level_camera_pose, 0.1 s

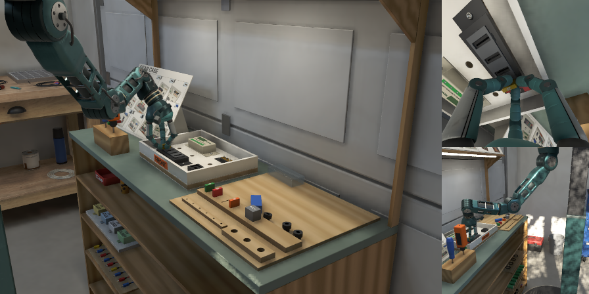R -205 492 1471, 6 100 4, -90 4 44, 10, tips 0 -15 151, 9 5 150, -12 7 151. Base. Camera 1389, 0 32 95, 100 1 0
R449623618506600504410504544010t500500500i500500500m500500500 B500500500

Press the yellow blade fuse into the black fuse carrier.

R449621618506600504410504544011t500501500i501500500m499501500
